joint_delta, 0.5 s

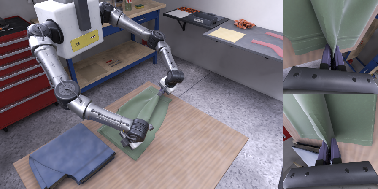R joints 68 25 -79 43 88 -101 118, 598 -282 59, -46 8 -88, 87 -15 -47, 6. L joints 66 21 -84 64 86 -101 -56, 542 155 49, -45 8 -89, -87 16 46, 6. Torso joints 364. Base. Camera 976 -707 822, -43 63 -64, 82 57 0

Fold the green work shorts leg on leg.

R499480497458492507477501 L499492498483497499492498 B500500500
